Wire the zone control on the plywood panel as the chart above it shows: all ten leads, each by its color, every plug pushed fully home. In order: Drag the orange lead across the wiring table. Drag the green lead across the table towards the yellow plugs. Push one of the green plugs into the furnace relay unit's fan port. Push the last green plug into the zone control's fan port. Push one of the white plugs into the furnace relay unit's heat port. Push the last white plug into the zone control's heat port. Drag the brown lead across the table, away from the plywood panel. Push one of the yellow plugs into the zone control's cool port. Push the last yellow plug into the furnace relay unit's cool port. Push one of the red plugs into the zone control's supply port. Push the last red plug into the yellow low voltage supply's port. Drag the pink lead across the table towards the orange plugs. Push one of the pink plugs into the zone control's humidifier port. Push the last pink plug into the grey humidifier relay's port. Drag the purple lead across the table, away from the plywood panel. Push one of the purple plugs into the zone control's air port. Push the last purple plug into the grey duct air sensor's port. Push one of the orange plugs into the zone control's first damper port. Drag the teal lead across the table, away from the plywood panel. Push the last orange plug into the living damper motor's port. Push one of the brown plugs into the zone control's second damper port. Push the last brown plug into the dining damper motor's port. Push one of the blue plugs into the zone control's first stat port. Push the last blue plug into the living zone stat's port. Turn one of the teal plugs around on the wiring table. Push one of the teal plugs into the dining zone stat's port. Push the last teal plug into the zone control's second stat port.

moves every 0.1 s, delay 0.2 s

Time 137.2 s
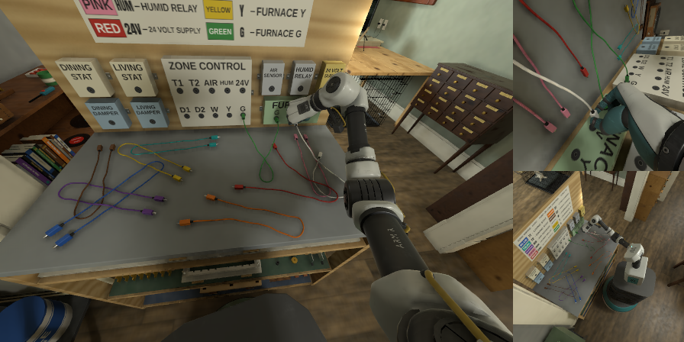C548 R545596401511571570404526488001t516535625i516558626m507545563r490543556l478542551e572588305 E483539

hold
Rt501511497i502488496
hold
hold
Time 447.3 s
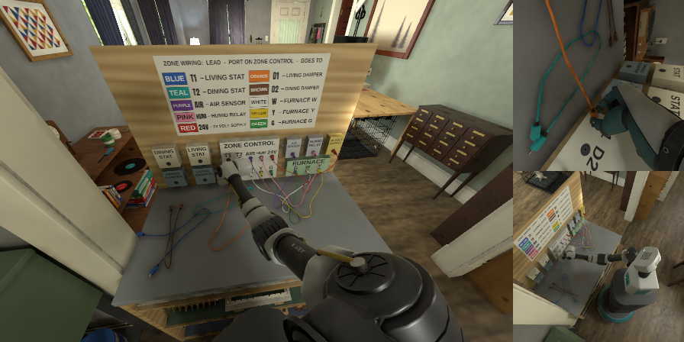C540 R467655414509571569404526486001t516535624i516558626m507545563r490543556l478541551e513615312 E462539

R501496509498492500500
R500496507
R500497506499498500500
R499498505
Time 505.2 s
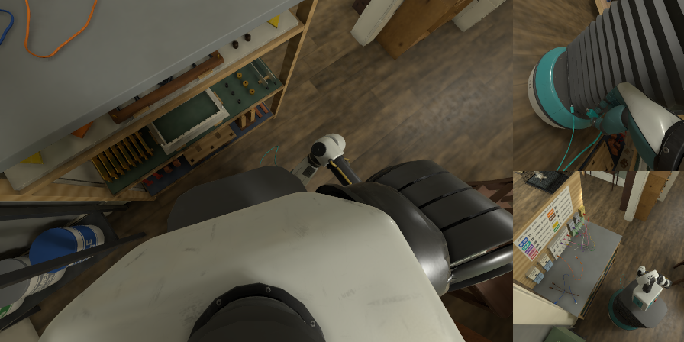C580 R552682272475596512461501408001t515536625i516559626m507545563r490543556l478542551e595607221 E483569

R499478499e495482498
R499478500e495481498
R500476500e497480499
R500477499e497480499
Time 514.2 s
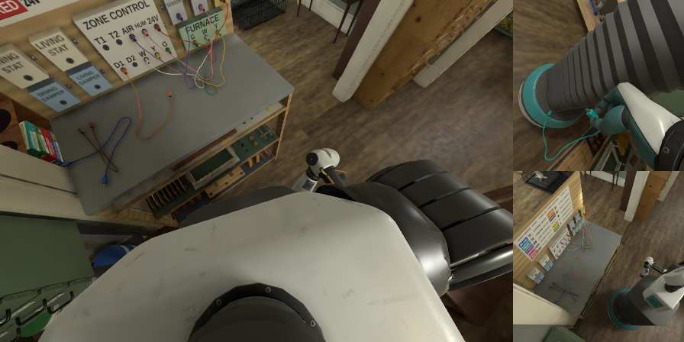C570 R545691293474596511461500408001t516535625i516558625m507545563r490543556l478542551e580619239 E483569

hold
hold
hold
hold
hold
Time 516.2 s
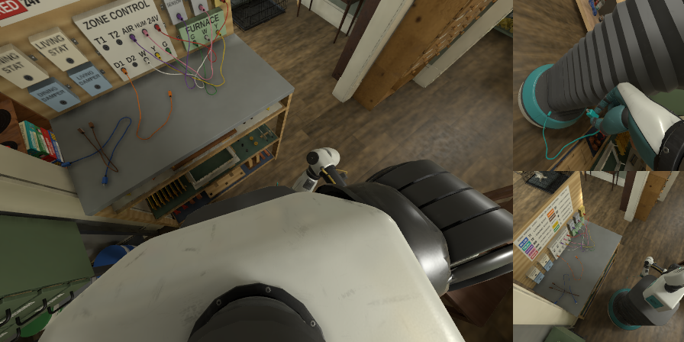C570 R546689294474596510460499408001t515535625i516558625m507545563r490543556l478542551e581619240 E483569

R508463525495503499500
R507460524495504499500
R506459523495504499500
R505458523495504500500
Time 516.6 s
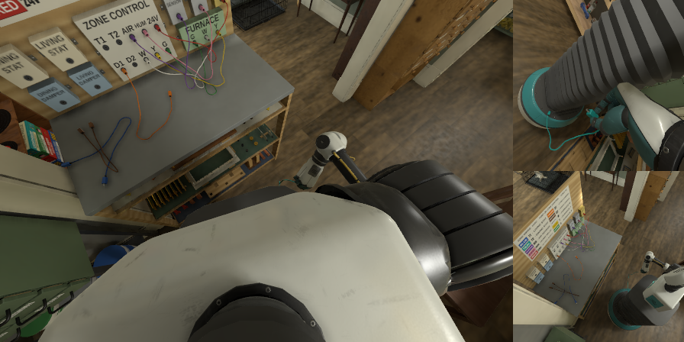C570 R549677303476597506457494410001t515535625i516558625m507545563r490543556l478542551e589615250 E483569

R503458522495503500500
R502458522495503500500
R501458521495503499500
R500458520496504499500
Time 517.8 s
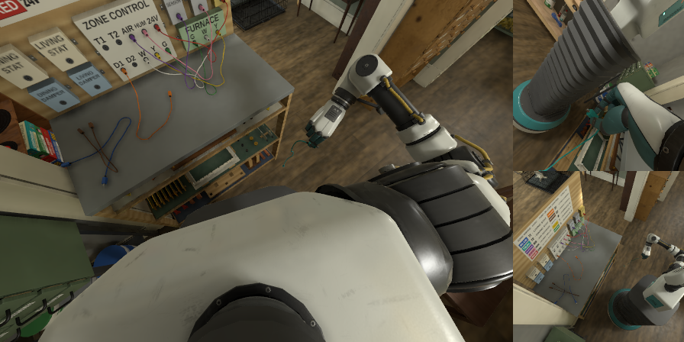C570 R550630324476597494444481419001t516535625i516558625m507545563r490543556l478542551e607589278 E483569

R490456512498505503500
R490456512498505503500
R489456511499505503500
R489456510499505503500
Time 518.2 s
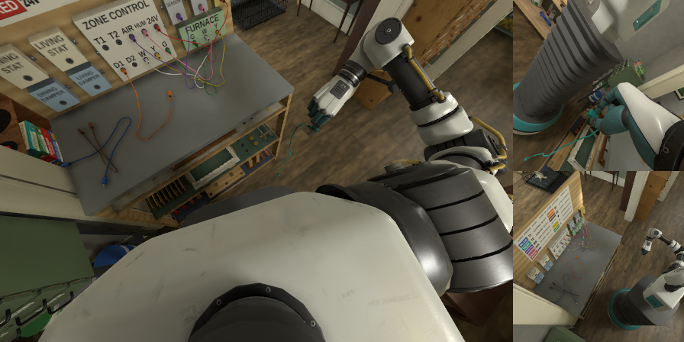C570 R547613329473596494439478424001t516535625i516558625m507545563r490543556l478542551e608583284 E483569

R488455509499505504500
R488455508499505504500
R488456507499505504500
R488456507499505504500
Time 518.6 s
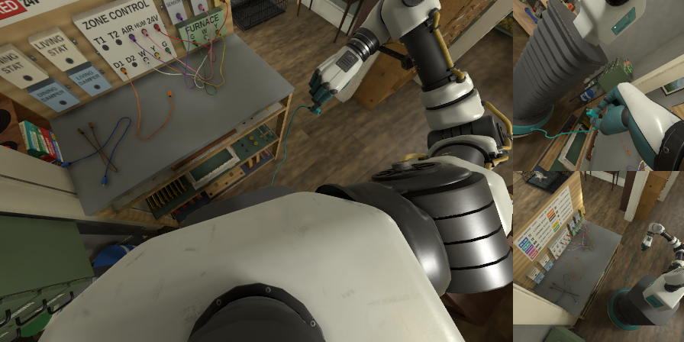C570 R543596333468595494436474428001t516535625i516558625m507545563r490543556l478542551e607579290 E483569

R487455506499505505500
R486455505500504505500
R486455504500504505500
R487458503500504505500
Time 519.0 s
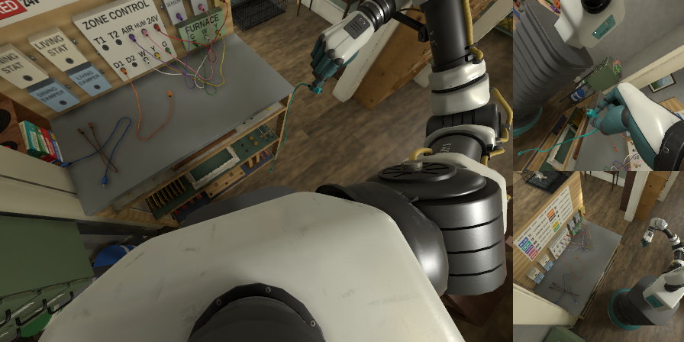C570 R539580336463593495433470433001t516535625i516558625m507545563r490543556l478542551e605576295 E483569

R491471502
R495486500
hold
hold
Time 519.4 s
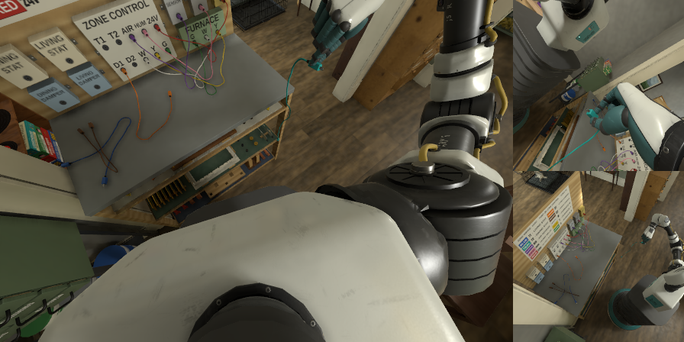C570 R535567337458591497431466436001t516535625i516558625m507545563r490543556l478542551e602574301 E483569

hold
hold
hold
R498499499
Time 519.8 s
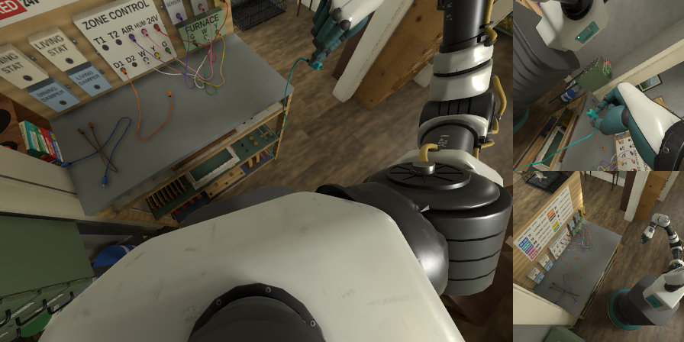C570 R535567337458591497431466436001t516535625i516558625m507545563r490543556l478542551e601574301 E483569

hold
hold
hold
hold
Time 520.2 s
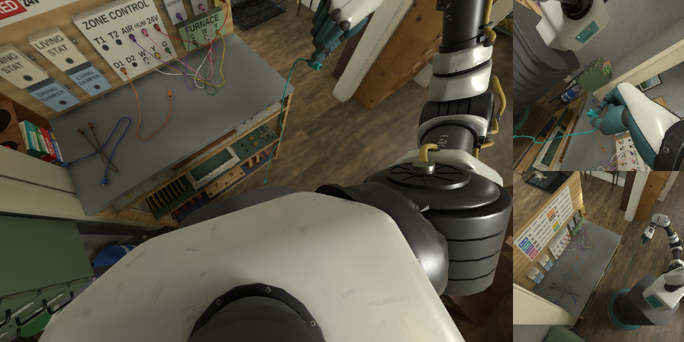C570 R535567337458591497431466436001t516535625i516558625m507545563r490543556l478542551e601574301 E483569

hold
R494482500500502502500
R489466501499503504500
R485455501499504505500
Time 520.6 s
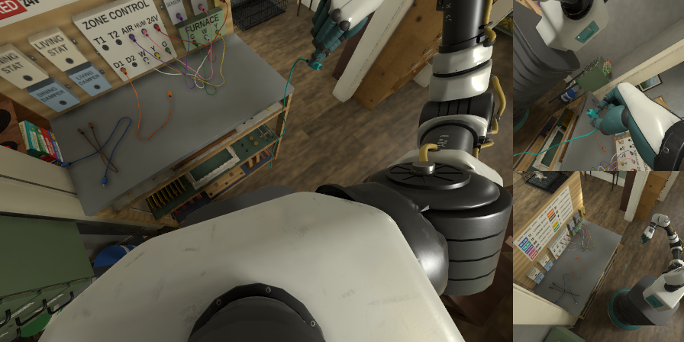C570 R535567337458591497431466436001t516535625i516558625m507545563r490543556l478542551e601574301 E483569

R484455500499504506500
R484455500500504506500
R485456500500504506500
R484456500499504506500
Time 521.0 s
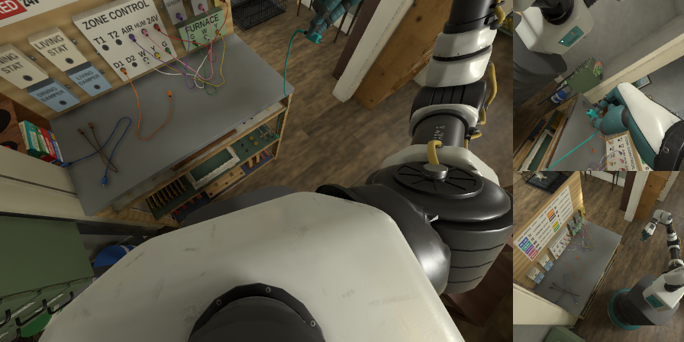C570 R530551338452588498431461440001t516535625i516558625m507545563r490543556l478542551e596572307 E483569

R483456500499504506500
R482456500499504507500
R482457499499504507500
R482457498498504507500
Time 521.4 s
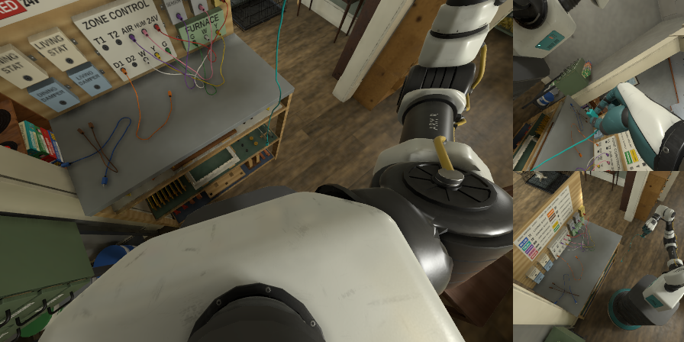C570 R524534339445584500431455444001t516535625i516558625m507545563r490543556l478542551e589568315 E483569

R481457497498504506500
R480458497499504506500
R479458496499503506500
R477459496498503507500
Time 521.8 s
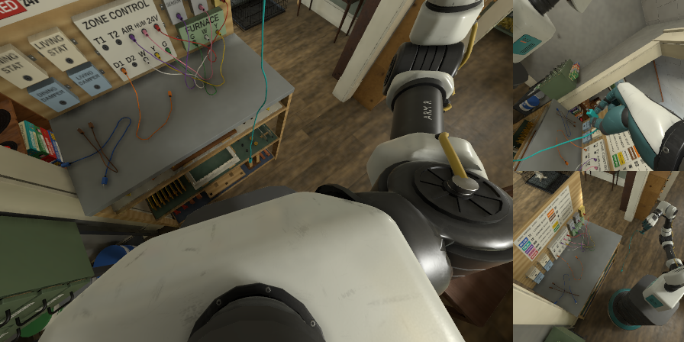C570 R517518339438579501432448448001t516535625i516558625m507545563r490543556l478542551e580562322 E483569

R475460495497503507500
R473462495497504507500
R471463495497504506500
R469465496497503506500
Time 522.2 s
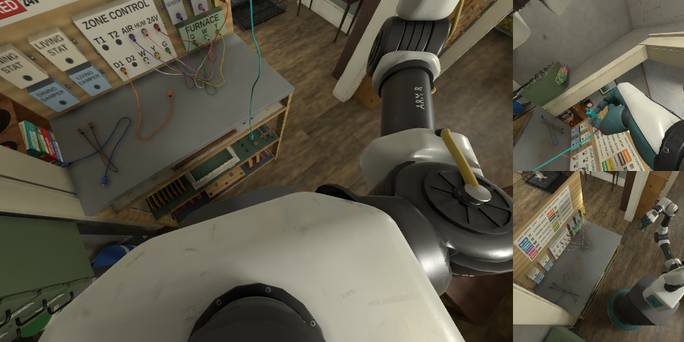C570 R508503338432573502435441453001t516535625i516558625m507545563r490543556l478542551e569556328 E483569

R466467497496503506500
R463471497495503506500
R462475497495504506500
R464479497496503505500
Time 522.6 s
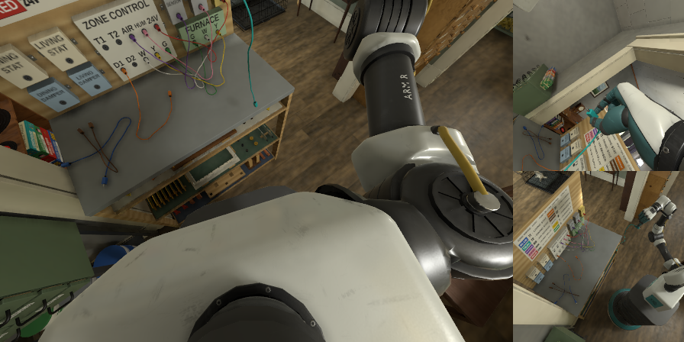C570 R496490337427568501438434458001t516535625i516558625m507545563r490543556l478542551e556550332 E483569

R469484497496503504500
R476488497497502503500
R482491497498502503500
R490494498499501502500t500513496
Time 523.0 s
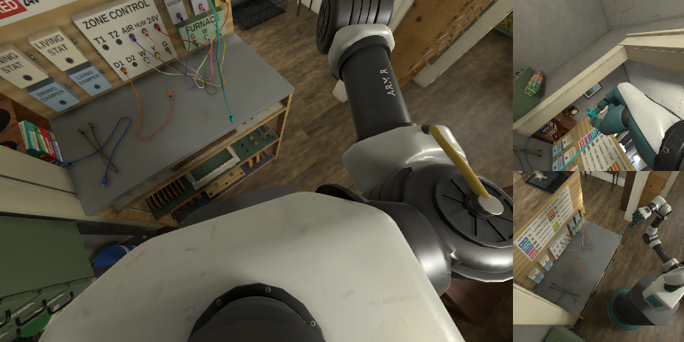C570 R484483337423564499440428465001t516535625i516558625m507545563r490543556l478542551e542547333 E483569

R495497498
hold
hold
hold
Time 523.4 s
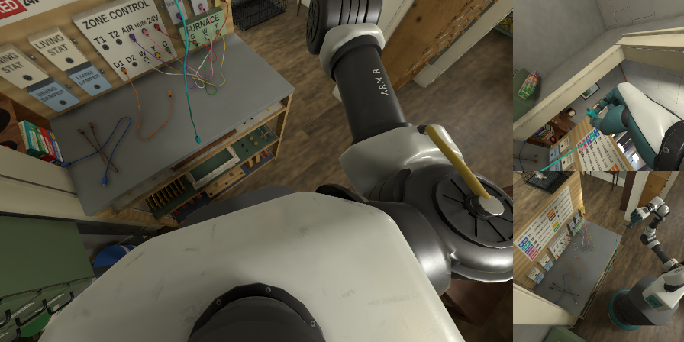C570 R480481337422562499441426467001t516535625i516558625m507545563r490543556l478542551e537546333 E483569

hold
hold
R499498497
hold
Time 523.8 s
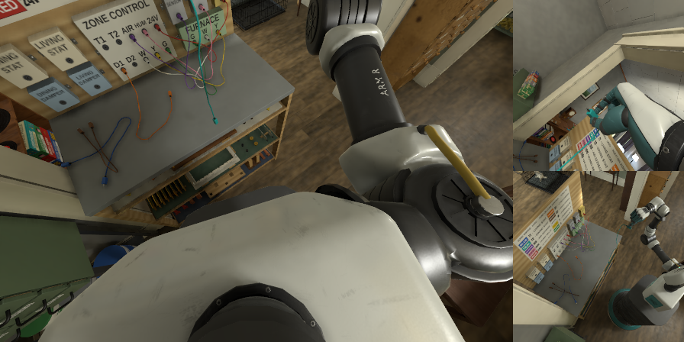C570 R480482337422562499441426467001t516535625i516558625m507545563r490543556l478542551e537546333 E483569

R499498497
hold
hold
hold
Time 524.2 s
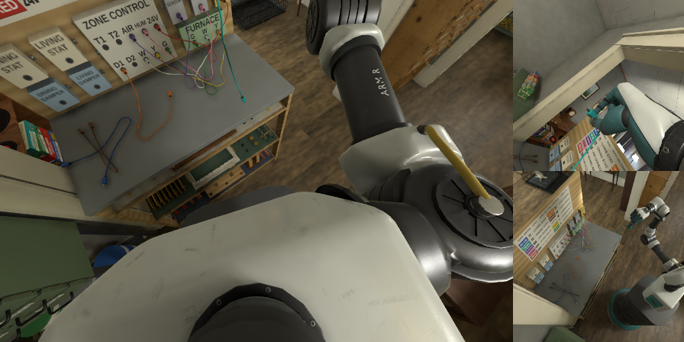C570 R480481337422562499441426467001t516535625i516558625m507545563r490543556l478542551e537546333 E483569

hold
hold
hold
hold
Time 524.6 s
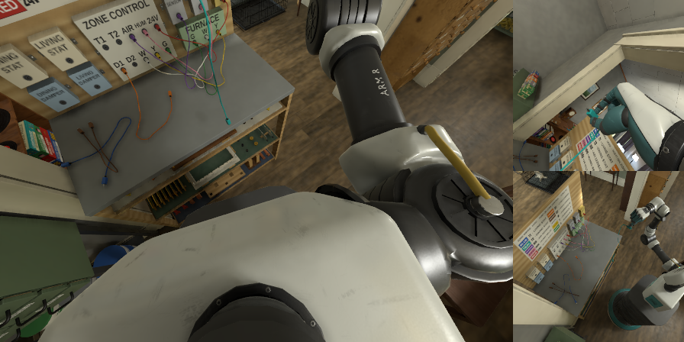C570 R480481337422562499441426467001t516535625i516558625m507545563r490543556l478542551e537546333 E483569

hold
hold
hold
hold
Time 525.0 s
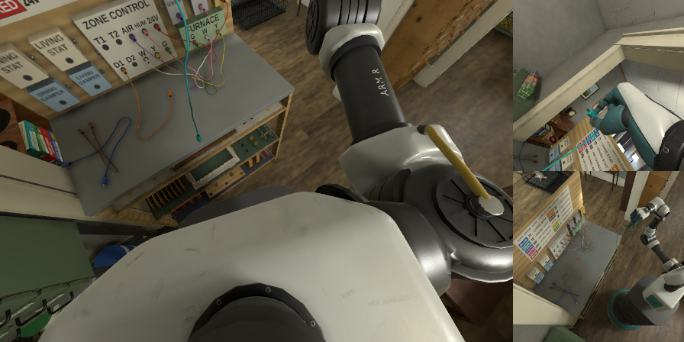C570 R480481337422562499441426467001t516535625i516558625m507545563r490543556l478542551e537546333 E483569

hold
hold
hold
hold
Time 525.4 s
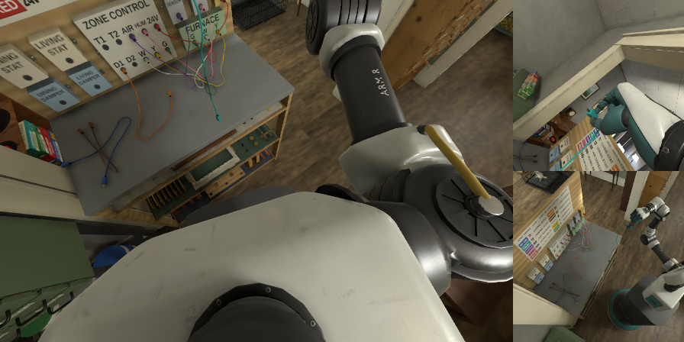C570 R480481337422562499441426467001t516535625i516558625m507545563r490543556l478542551e537546333 E483569

hold
hold
hold
hold
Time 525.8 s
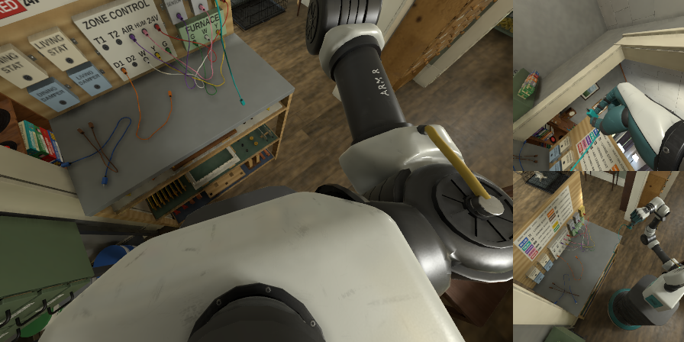C570 R480481337422562499441426467001t516535625i516558625m507545563r490543556l478542551e537546333 E483569

hold
hold
hold
hold
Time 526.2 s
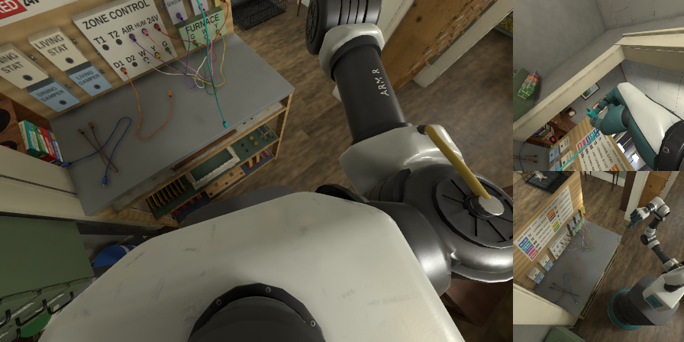C570 R480481337422562499441426467001t516535625i516558625m507545563r490543556l478542551e537546333 E483569

hold
B501500502
B503498508
B506496519
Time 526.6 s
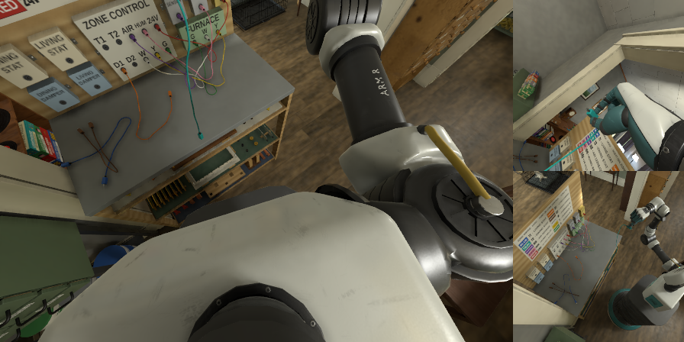C570 R480481337422562499441426467001t516535625i516558625m507545563r490543556l478542551e537546333 E483569

Rt499513496 B510495530
B514493541
B518491551
B521490560
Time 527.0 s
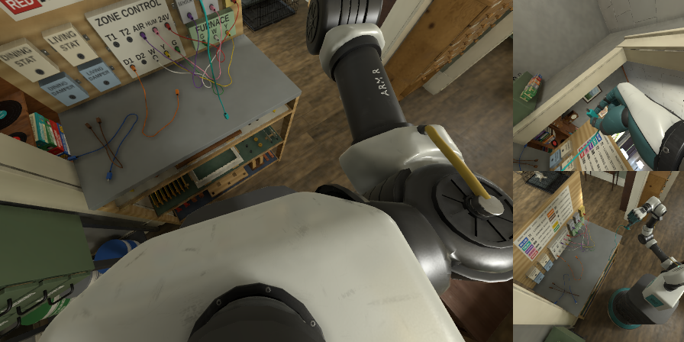C569 R480481337422562500441426467001t515535625i516558625m507545563r490543556l478542551e538546332 E483569

B523490566
B526488573
B528487579
B529487582
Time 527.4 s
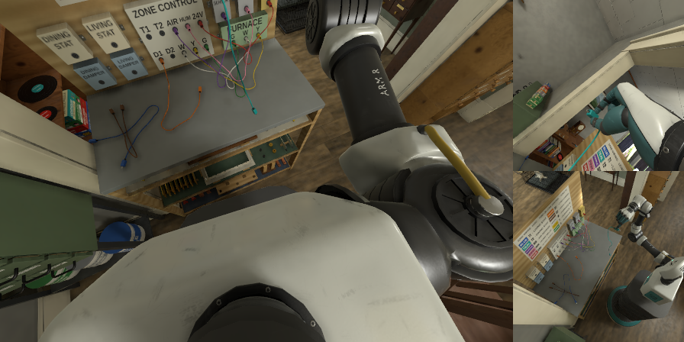C570 R480481337422562499441426467001t515535625i516558625m507545563r490543556l478542551e538546330 E483569

B529487584
B529487584
B529487582
Rt502514496 B528488580
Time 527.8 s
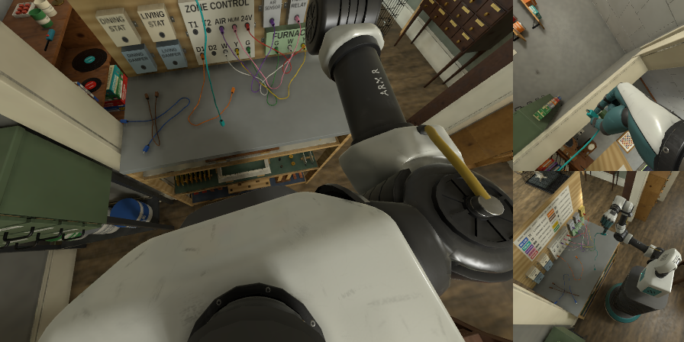C570 R480482337422562499441426467001t514535625i516558625m507545563r490543556l478542551e538546330 E483569

B527488576
B524489570
B522490563
B519491555
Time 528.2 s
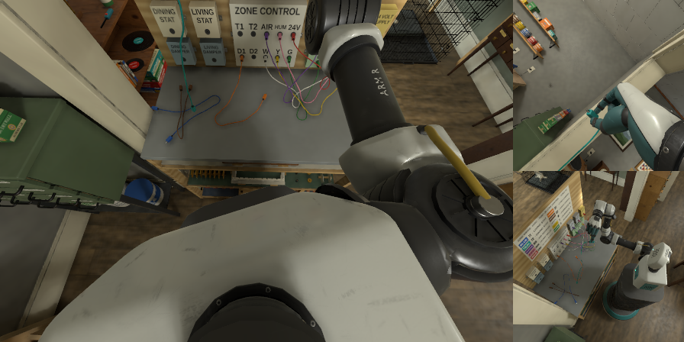C570 R480482336422562499441426467001t515535625i516558625m507545563r490543556l478542551e538546330 E483569

B516492546
B512494536
B508496525
B505497514
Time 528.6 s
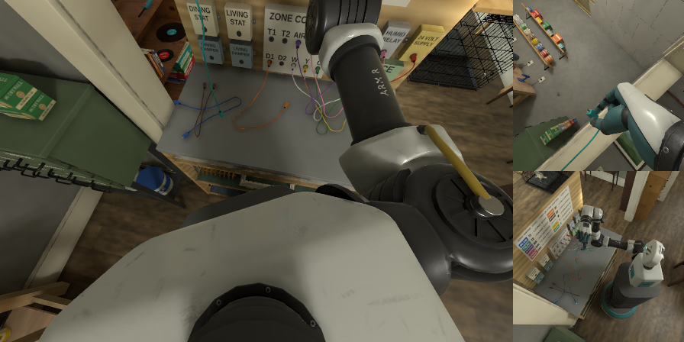C570 R480482336422562499441426467001t515535625i516558625m507545563r490543556l478542551e537546331 E483569

hold
hold
hold
hold
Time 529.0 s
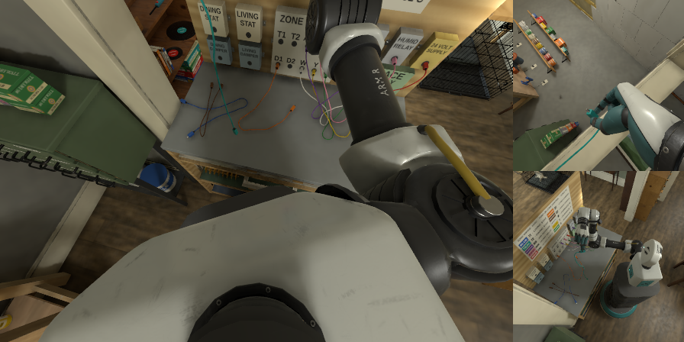C570 R480481336422562499441426467001t515535625i516558625m507545563r490543556l478542551e536546332 E483569

hold
hold
hold
hold
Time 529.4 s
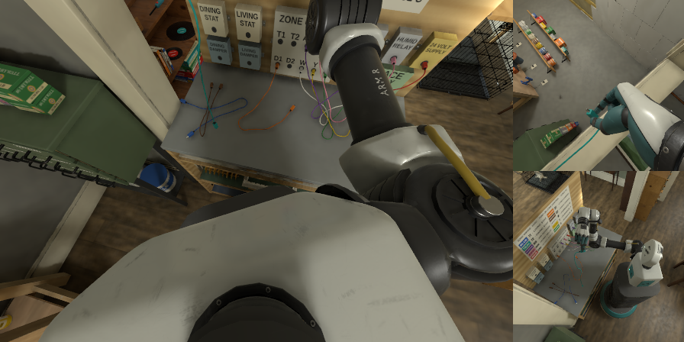C570 R480481337422562499441426467001t515535625i516558625m507545563r490543556l478542551e537546333 E483569

E498494
R499498497 E493471
E485440
E478411
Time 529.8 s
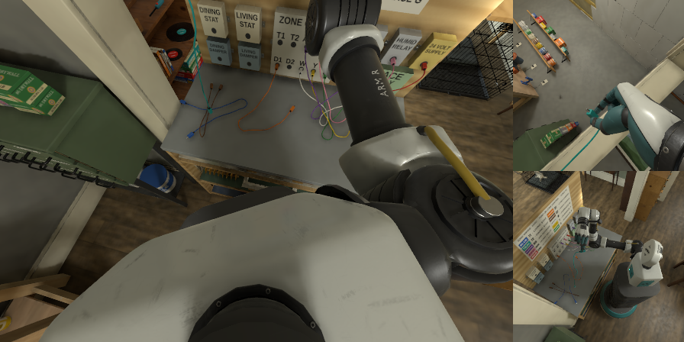C569 R480482336422562499442426467001t515535625i516558625m507545563r490543556l478542551e536547333 E482568

E475399
E478408
E485437
hold
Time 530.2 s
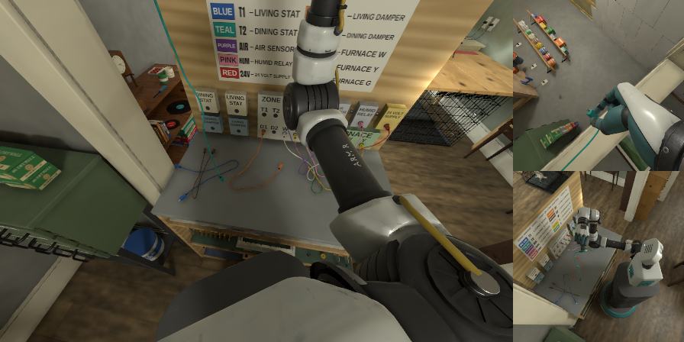C549 R471489329422562492445426462001t515535625i516558625m507545563r490543556l478542551e527553330 E477548

hold
hold
hold
hold
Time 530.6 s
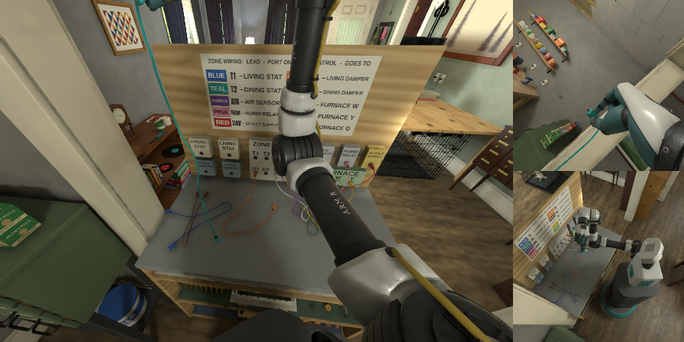C540 R467492326422562489446426460001t515535625i516558625m507545563r490543556l478542551e523557330 E475539

hold
Ri502489496
hold
hold
